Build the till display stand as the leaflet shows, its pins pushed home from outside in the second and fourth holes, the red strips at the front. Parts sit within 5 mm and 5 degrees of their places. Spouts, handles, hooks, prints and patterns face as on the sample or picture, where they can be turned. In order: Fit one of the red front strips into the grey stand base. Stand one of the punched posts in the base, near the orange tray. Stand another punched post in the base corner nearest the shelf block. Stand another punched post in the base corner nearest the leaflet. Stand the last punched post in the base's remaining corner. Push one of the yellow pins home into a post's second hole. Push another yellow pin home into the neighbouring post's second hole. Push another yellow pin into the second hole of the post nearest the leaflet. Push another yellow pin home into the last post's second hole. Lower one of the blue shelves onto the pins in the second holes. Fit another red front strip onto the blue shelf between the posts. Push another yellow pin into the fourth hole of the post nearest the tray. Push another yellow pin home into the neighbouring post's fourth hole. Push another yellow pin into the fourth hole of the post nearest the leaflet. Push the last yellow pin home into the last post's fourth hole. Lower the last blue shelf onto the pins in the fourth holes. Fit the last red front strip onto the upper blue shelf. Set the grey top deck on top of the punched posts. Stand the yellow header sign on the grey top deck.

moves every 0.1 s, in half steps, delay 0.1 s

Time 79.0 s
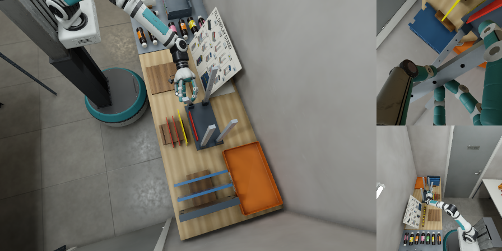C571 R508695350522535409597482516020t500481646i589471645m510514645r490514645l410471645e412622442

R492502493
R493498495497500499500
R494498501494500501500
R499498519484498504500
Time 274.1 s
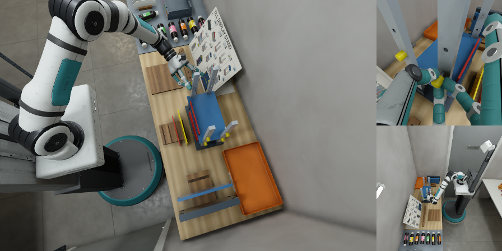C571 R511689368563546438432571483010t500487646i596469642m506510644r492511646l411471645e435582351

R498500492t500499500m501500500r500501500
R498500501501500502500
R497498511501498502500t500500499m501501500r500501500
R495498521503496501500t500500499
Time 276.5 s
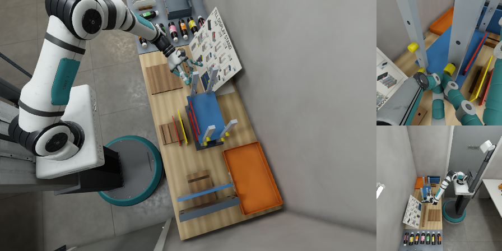C571 R510689374565549442431571484000t500497646i610464631m506505650r494505649l390464632e433582352

R505498470t500501499i494502505m496496497r505497497l506502505
R507498467t500501499i494502505m497496497r505497497l506502505
R507498467t500501499i494502504m497497498
R505500470m499497498l500500499
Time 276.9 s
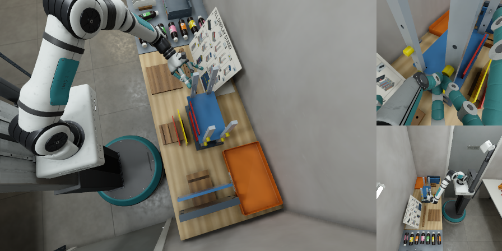C571 R511689371565550443431571483000t500496646i603467637m502506649r491506649l397467638e434580350

R504502478t500501498i499500501m501497499r506496496l497499497
R503502496t500499499i504499498m504500500r505498497l494498495
R496500514t500494499i509497493m508505501r503503498l491497493
R494500519t500491500i509497493m510508500r501506498l491497493
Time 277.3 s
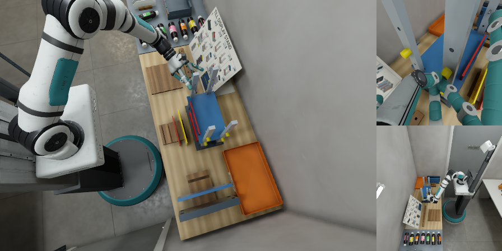C571 R511689370565550443431571484002t500493646i602467639m499506647r487504648l396466637e434580350

R493498517i505498496
R494496510t500496501i505498496m504504500r501505500l497499497
Ri504499496m502501500
Rt500501500i504499496r502502500
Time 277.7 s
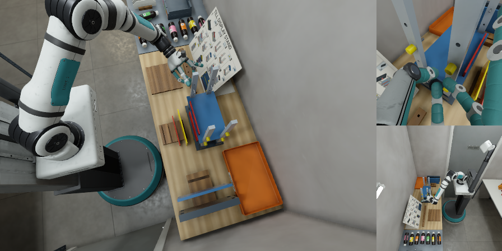C571 R510689374565549442431571484014t500485646i609464633m508513647r489509646l388464630e433582352

Rm500499500l497499497
R496498497t500498500i502499498m502502500r499503500
R483490502505498497500t500494500i502499498m504505500r497506500
R468482504511498494500t500492500m505506500r496507500
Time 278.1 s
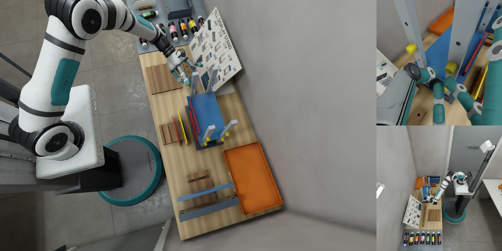C571 R510689374565550442431571484016t500484646i609465633m509513647r490512646l389464630e433582352

R461480498514498492500t500495500i504499496m503504500
R460486490515500494500
R462492480515500494500
R466498471513502495500
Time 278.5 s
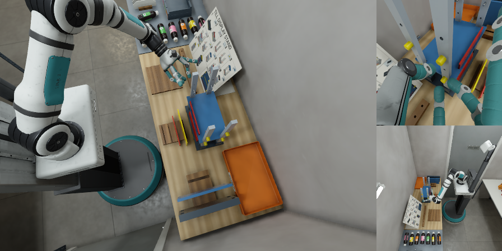C571 R502685374568552448435575490028t500478646i609465632m513518647r487518646l388464630e428575349

R469502464514502497500
R473504458515502499500
R473506453515504499500
R475506450515504499500
